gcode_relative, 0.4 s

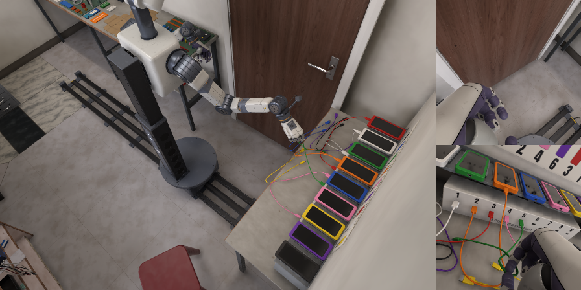R 317 -695 916, 18 -11 -98, -25 -97 6, 0, tips 18 38 107, 19 51 108, 7 45 63, -10 41 57, -22 41 52. L 365 63 946, -51 -44 -74, -86 21 47, 14, tips 17 -26 106, 17 -67 108, 7 -43 74, -10 -40 66, -21 -39 60. Base. Camera -430 -1065 2104, 31 45 -84, 72 -69 -10

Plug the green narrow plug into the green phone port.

T1 G91 G1 X5.1 Y-11.3 Z66.7 A-2.4 B0.5 C-7.4 S0.2
T1 M100 (ring) -0.8 1.1 -1.1
T1 M100 (little) -0.4 1.1 -0.4
T2 G91 G1 X0.0 Y0.0 Z0.0 A0.0 B0.0 C0.0 S14.5
